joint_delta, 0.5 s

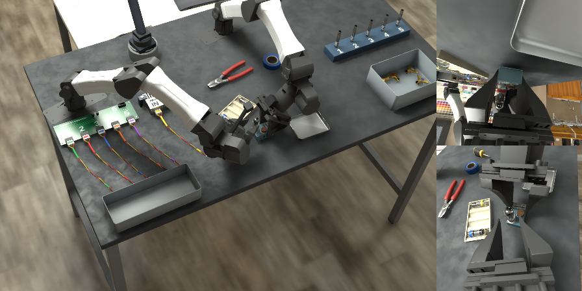R joints 22 59 56 50 34 107, 500 56 69, -17 82 -54, 98 22 2, 37. L joints 13 52 56 71 49 -88, 512 111 18, -14 -65 -75, 98 -20 0, 39. Camera 1329 -773 1467, -47 40 -79, 62 79 3

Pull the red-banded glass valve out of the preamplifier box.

R515503520449500531501 L500500500500500500490
